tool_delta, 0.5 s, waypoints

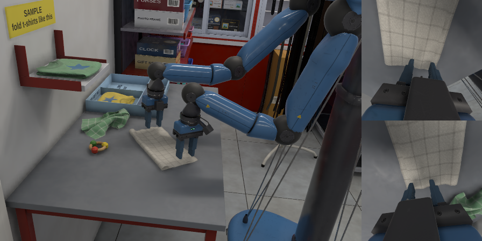R -74 592 1185, -3 100 -2, -86 -4 -52, 40. L 56 592 969, -4 100 -2, 86 5 51, 40. Base. Camera 1443, 3 43 90, 100 -7 0

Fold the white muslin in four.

R500500489497500500500 L499500489503500499499 B500500500
